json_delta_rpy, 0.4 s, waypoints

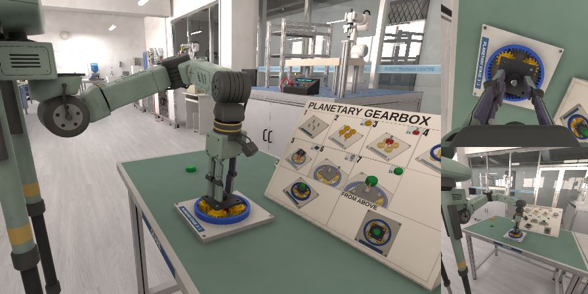R 542 -308 70, -3 10 -99, 97 26 0, 36. Base. Camera 233 -858 354, 47 84 -27, 87 -49 0

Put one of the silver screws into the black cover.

{"arm": {"position": {"x": 29.1, "y": 52.5, "z": 30.0}, "rotation": {"roll": -0.7, "pitch": -0.4, "yaw": 10.0}}}
